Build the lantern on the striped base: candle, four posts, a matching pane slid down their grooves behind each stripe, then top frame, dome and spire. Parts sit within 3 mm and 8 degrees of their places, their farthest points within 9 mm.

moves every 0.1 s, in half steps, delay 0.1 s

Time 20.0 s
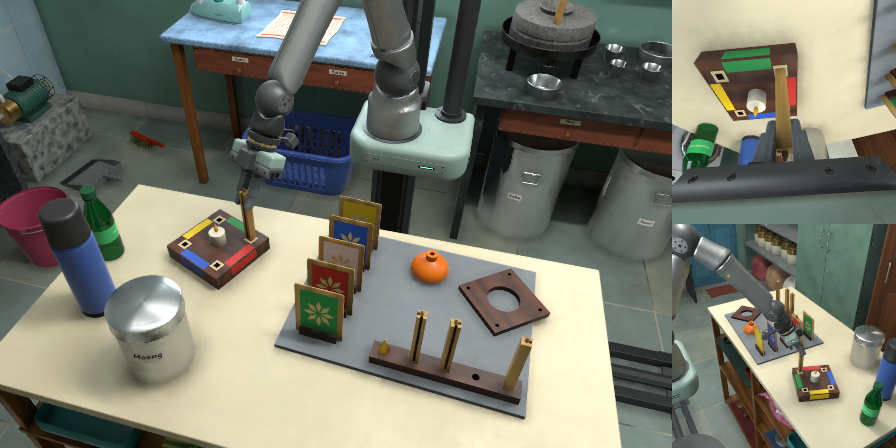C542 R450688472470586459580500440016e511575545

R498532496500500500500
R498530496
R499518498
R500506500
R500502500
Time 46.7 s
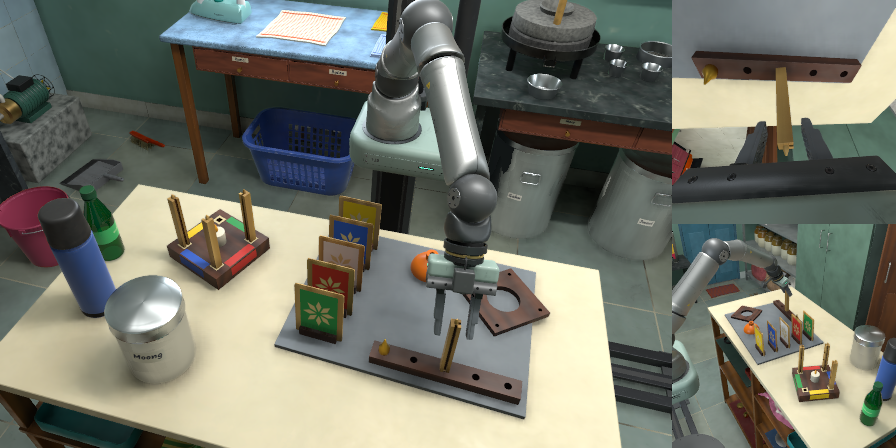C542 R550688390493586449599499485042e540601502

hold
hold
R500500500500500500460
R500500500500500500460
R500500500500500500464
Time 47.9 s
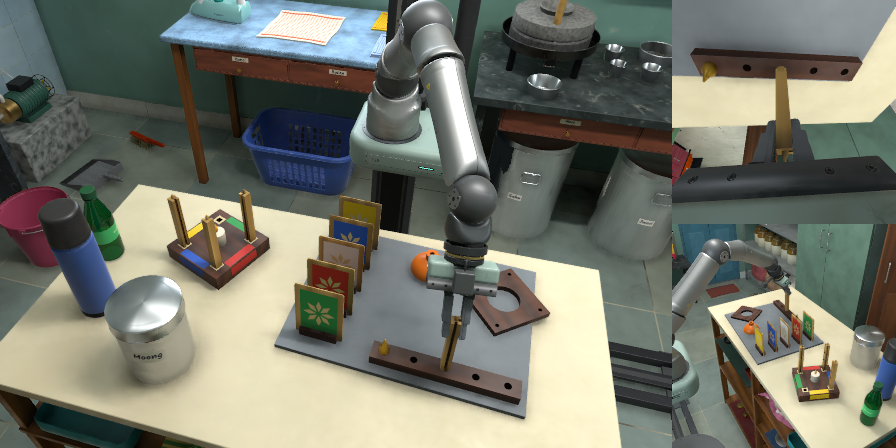C542 R550686390493586449599499485016e540601502

R466414527502504499500e479458539
R455414538500506500500e478450550
R445422545500506500500
R438428548500508500500
R435434551500508500500
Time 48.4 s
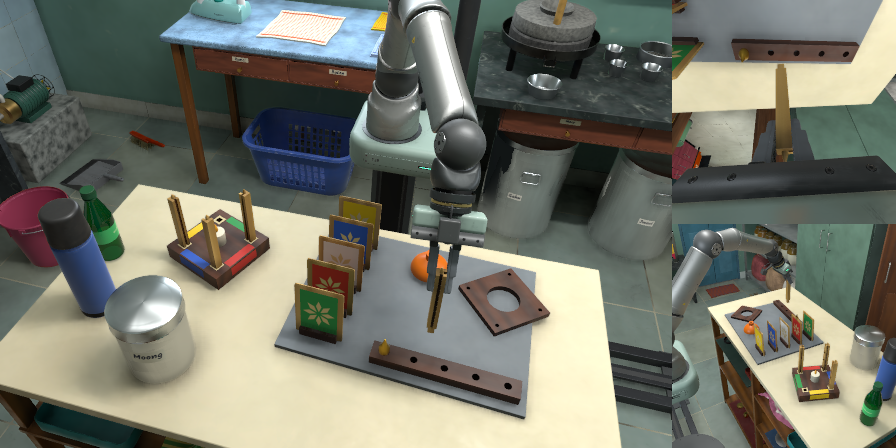C542 R540664398491586450598499481016e534589514

R434436556501508502500
R431440557503508501500
R431444557502508499500
R429448558500508500500
R427450559500510500500
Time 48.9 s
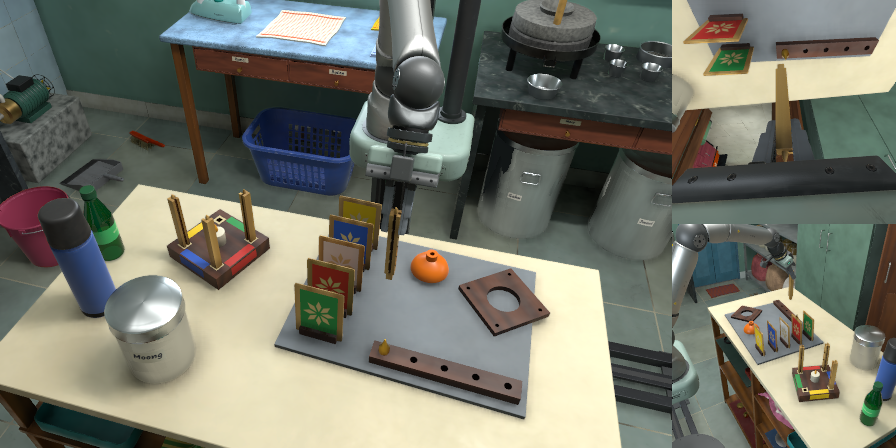C542 R521647413487586451596499474016e529578531

R423454560500510500500
R423458560500508500500
R424460562500510500500
R422462563501510502500
R421468565503510501500
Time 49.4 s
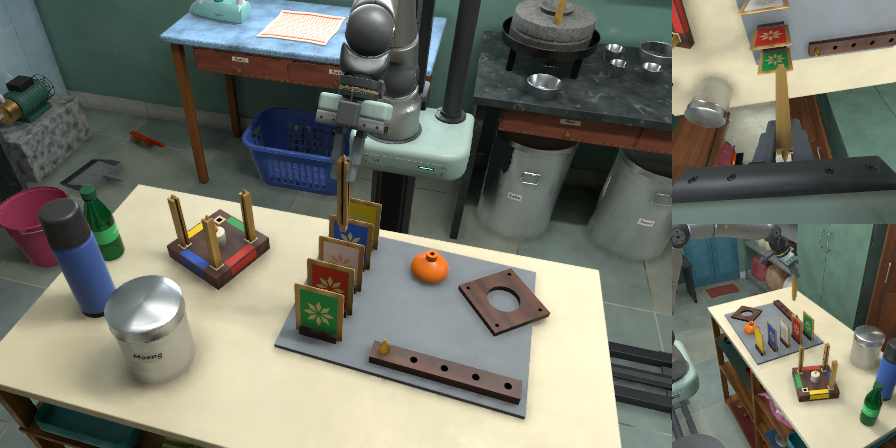C542 R500634430483586451594499465016e527572546

R419470566502510499500
R419476564500510500500
R417482567500510500500
R417486567500510500500
R416492568500510500500
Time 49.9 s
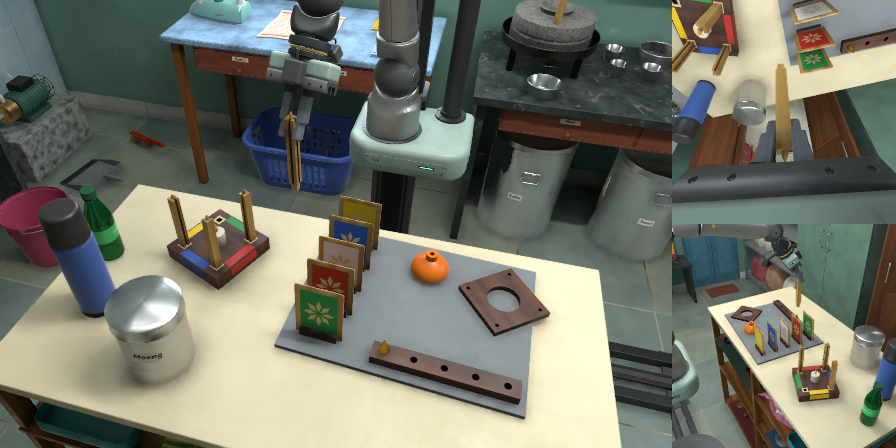C542 R478627448478586454590499457016e528569558

R417500567500510500500
R417506567501510502500
R417518567501510502500
R420530564500510500500
R424542562500510500500
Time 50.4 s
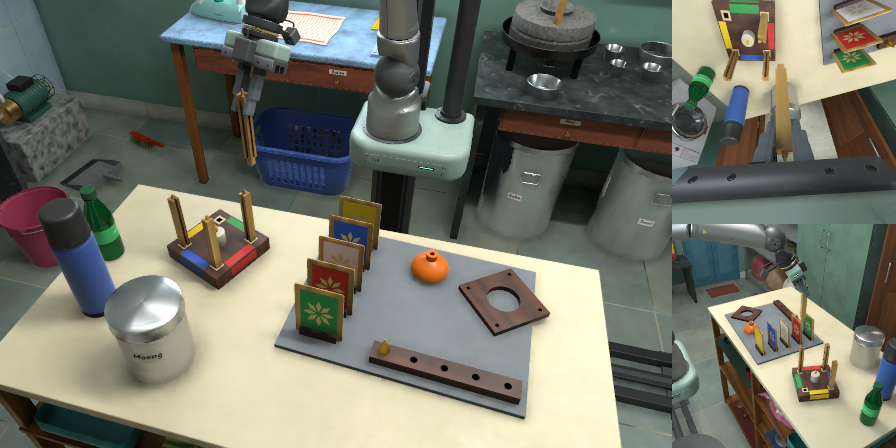C542 R455627467474586456586500449016e527568563

R429554558500510500500
R437568552500508500500
R445578545501506502500
R456586536501506502500
R466594527
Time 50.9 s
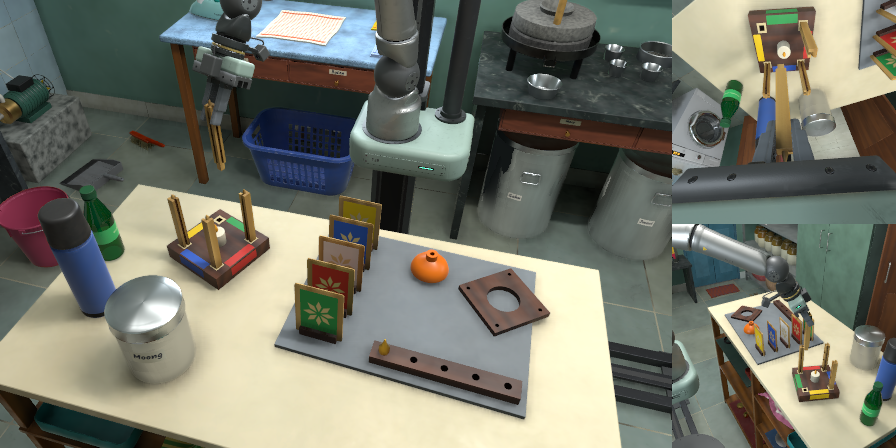C542 R436644482470586458581500442016e521569562

R476600521500502500500
R483602516
R490598508500502500500
R493588505
R497564503
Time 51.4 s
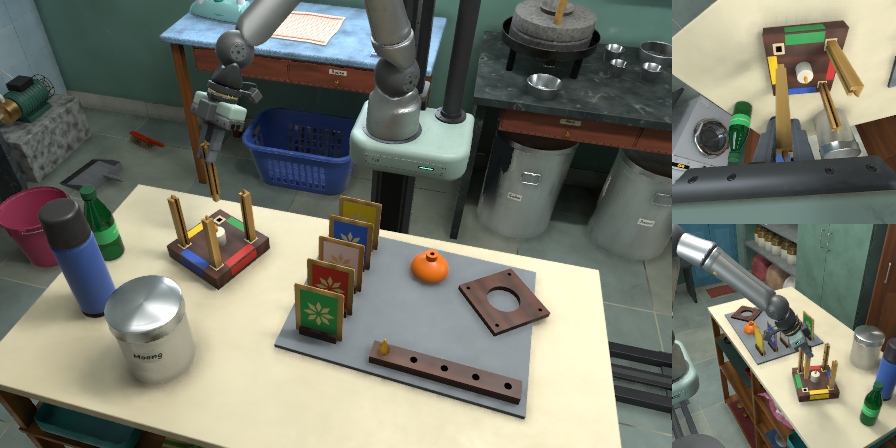C542 R430671487469586459580500440016e510573556

R501538502
R502518499
hold
hold
hold
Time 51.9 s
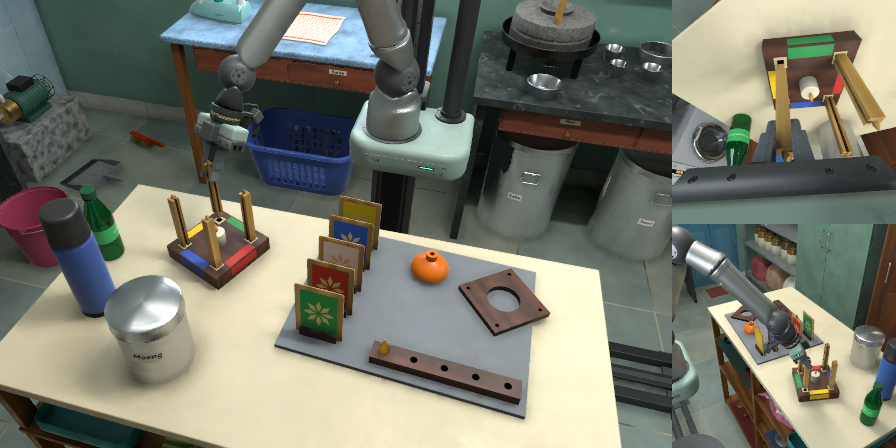C542 R429681488469586459580500440016e505575554

R500508500
R500518500502500499500
R500524500
R500526500
R500528500
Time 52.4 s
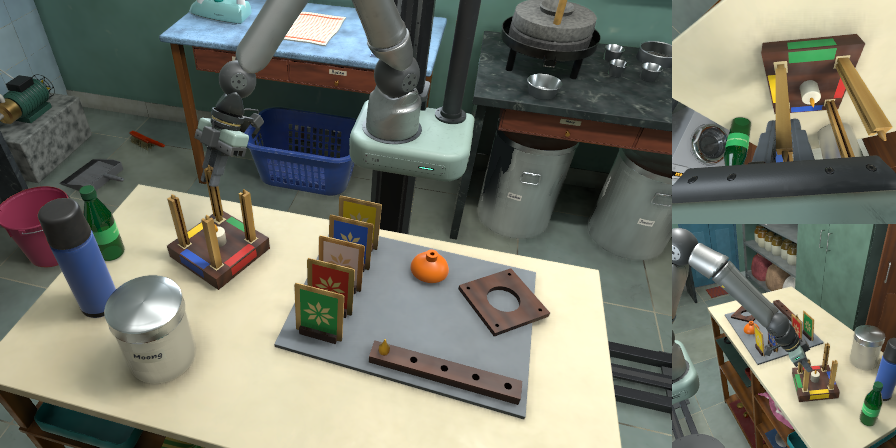C542 R429685487469586460580500440016e503576553

R499536498
R498540496
R498538496
R499530498
R499528498
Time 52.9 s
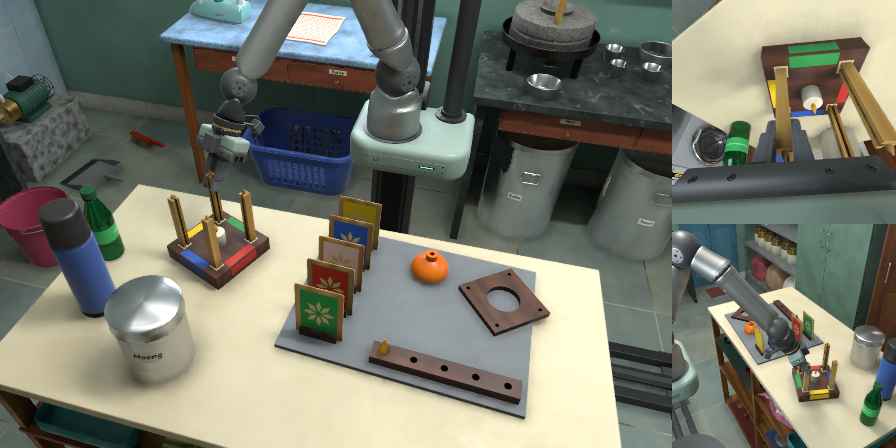C542 R429688487469586459580500440016e500577552

R499516498
R500504500
R500502500
hold
hold
R501502502500500500522
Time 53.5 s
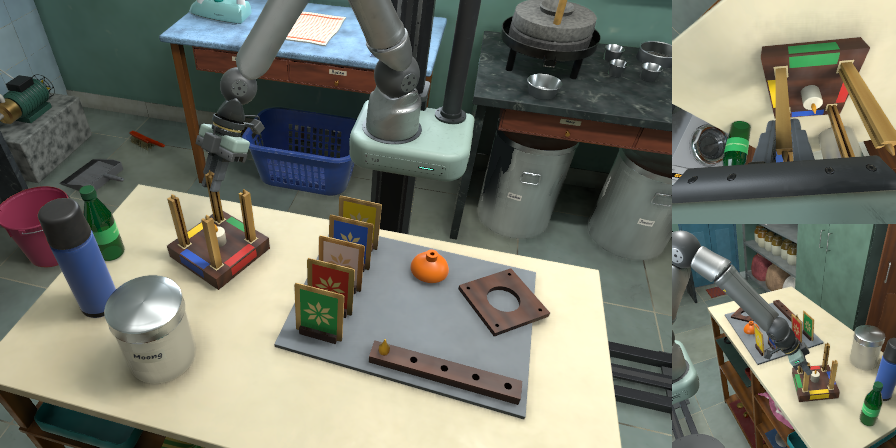C542 R429688487469586459580500440016e501577552

hold
hold
hold
R503492501
R506482508
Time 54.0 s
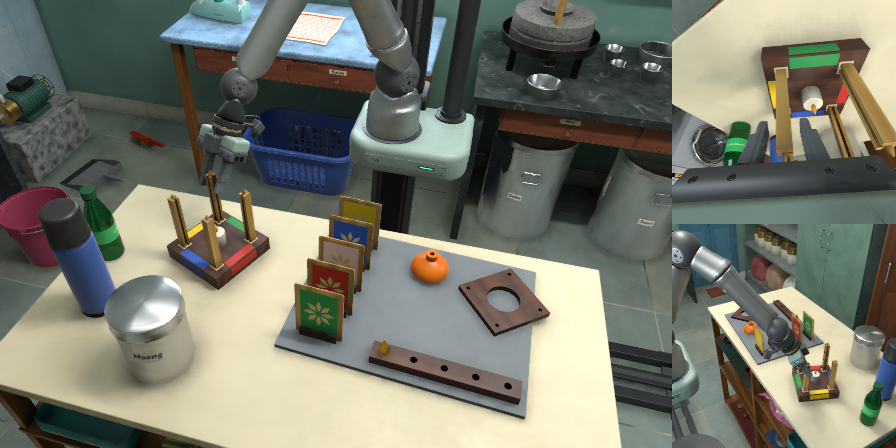C542 R429689488469586459580500440038e500577553

R514462518502500499494
R525438529502502499500
R541426526499510498500
R554430516499520498500
R565450501501526497500
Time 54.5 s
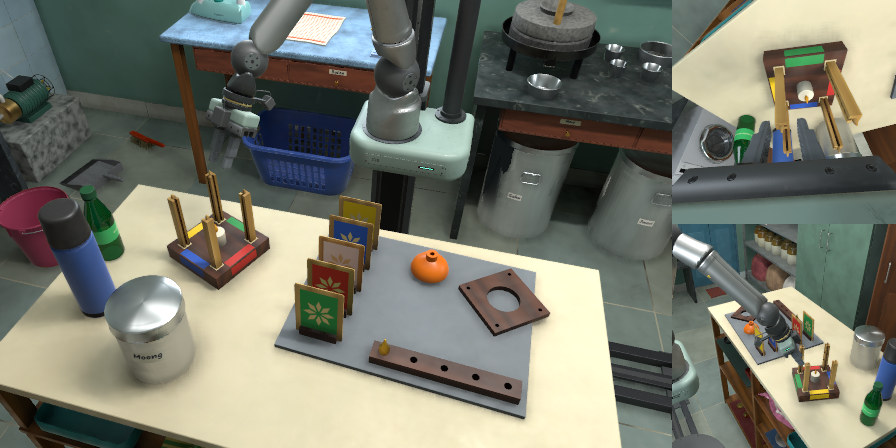C542 R437674493467586461576500435032e513571558

R573470489503530497500
R576484484503532497500
R578492480500534496500
R582496479498536496500
R588500476499540498500
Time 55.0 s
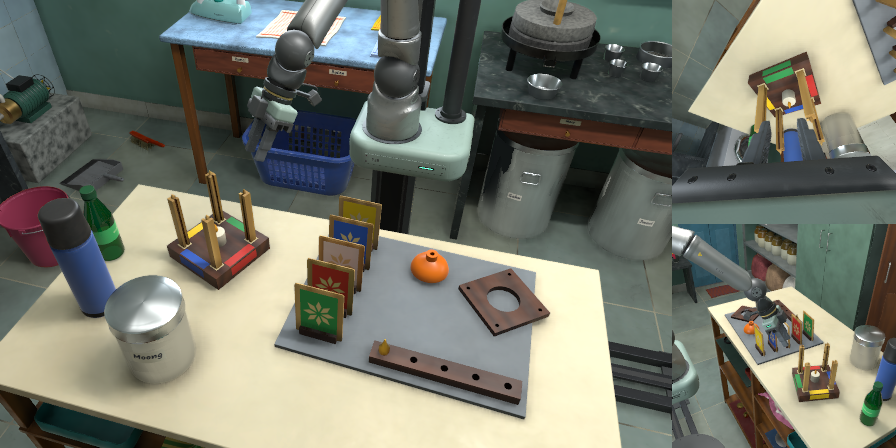C542 R458667490460588473554499416032e529568564

R596502475500542496500
R600504475500544496500
R602508475498546496500
R602512475498544496500
R603514477498544494500
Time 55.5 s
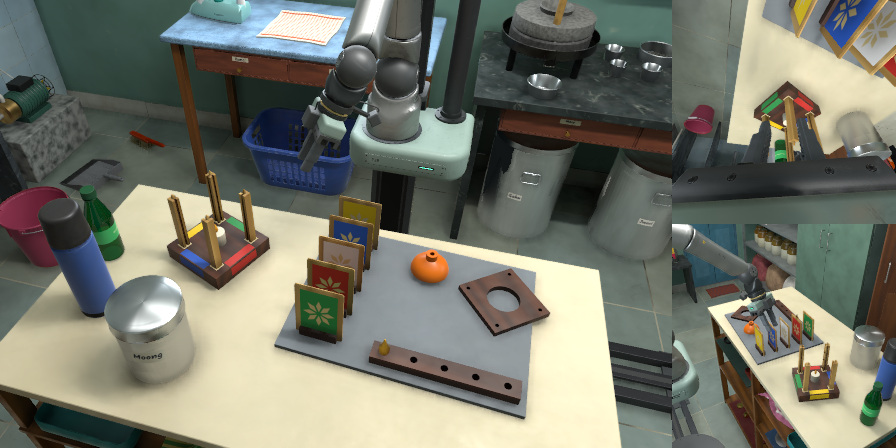C542 R485668483455589490517497401032e533568563

R603518477498544494500
R603524477498542496500
R596534480498540496500e502514443
R580544484497534497500
R552546489497522497500
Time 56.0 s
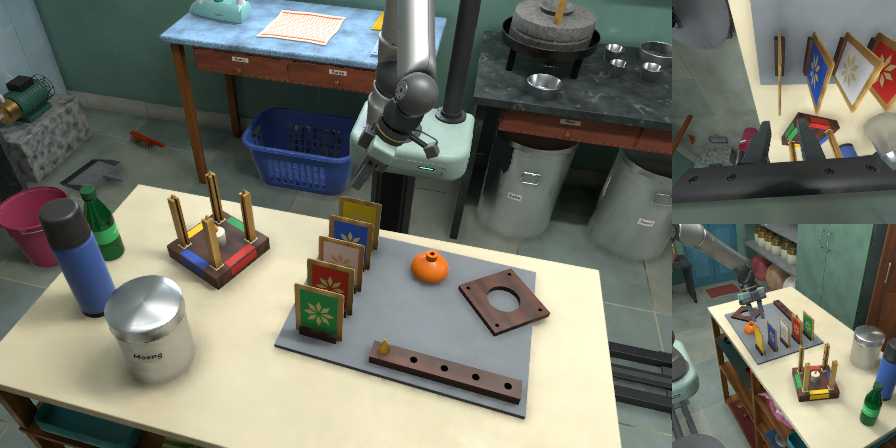C542 R512675477457590506477496403032e535570550

R526540494499510498500
R506528500
R498512501
hold
hold
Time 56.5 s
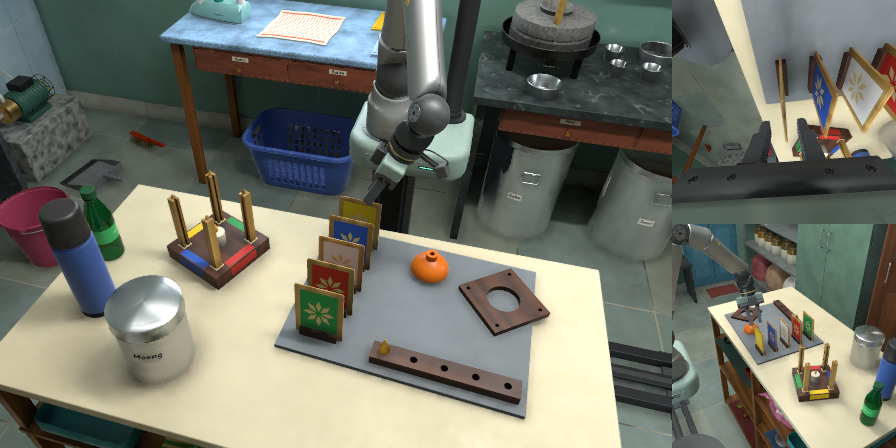C542 R517683476458590509470495405032e536573541

R497510499
R494522500
R490536502
R489542500500502500500
R491536499
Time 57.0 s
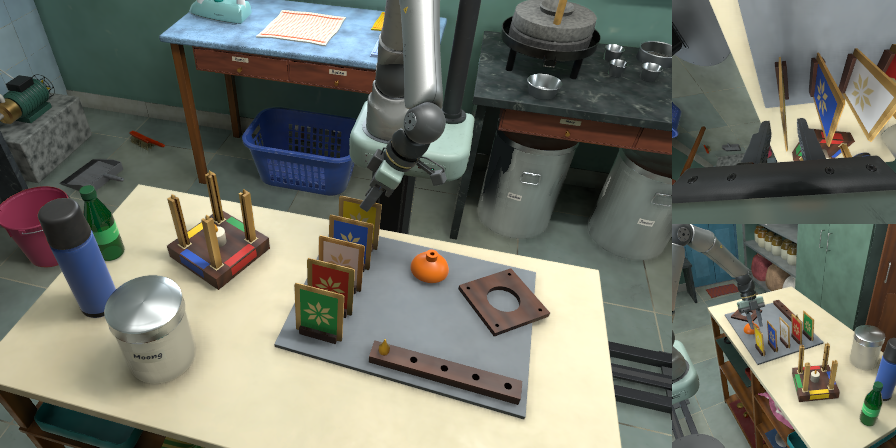C542 R516689476458591509470495405032e536574539

R494524500
R497512503
hold
hold
R502498499500500500468
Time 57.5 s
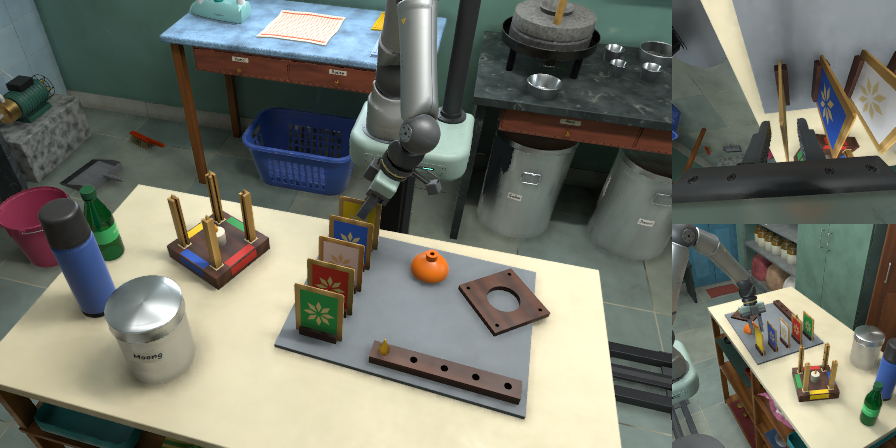C542 R515693476458591509469495405032e535576535

hold
R500500500
hold
hold
hold
R500488500
